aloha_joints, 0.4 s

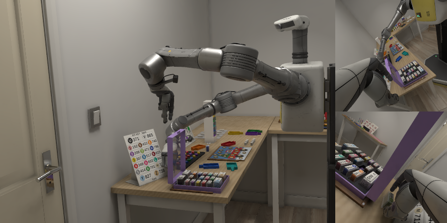R joints 67 22 -74 73 111 -41 -52, 632 123 32, -4 24 -97, -8 97 24, 29, tips 13 19 134, 16 83 135, 7 47 80, -11 43 71. L joints 85 96 -73 106 139 -73 -60, 525 390 348, 1 0 -100, -8 100 0, 24, tips 14 -23 134, 17 -78 135, 7 -47 80, -11 -43 71. Torso joints 744. Base. Camera -30 1755 609, 37 -91 -16, -93 -37 -6
[1.485, 1.676, -1.280, 1.858, 2.423, -1.268, -1.049, 0.23, 0.014, -0.023, 0.134, 0.017, -0.078, 0.135, 0.007, -0.047, 0.080, -0.011, -0.043, 0.071, 1.176, 0.387, -1.296, 1.281, 1.940, -0.713, -0.909, 0.28, 0.013, 0.019, 0.134, 0.016, 0.083, 0.135, 0.007, 0.047, 0.080, -0.011, 0.043, 0.071, 0.744, 0.000, 0.000, 0.000]

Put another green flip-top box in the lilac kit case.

[1.485, 1.676, -1.280, 1.858, 2.423, -1.268, -1.049, 0.23, 0.013, -0.022, 0.134, 0.017, -0.078, 0.135, 0.007, -0.047, 0.080, -0.011, -0.043, 0.071, 1.173, 0.385, -1.297, 1.278, 1.937, -0.711, -0.912, 0.20, 0.014, 0.027, 0.134, 0.016, 0.076, 0.135, 0.007, 0.047, 0.080, -0.011, 0.043, 0.071, 0.744, 0.000, 0.000, 0.000]
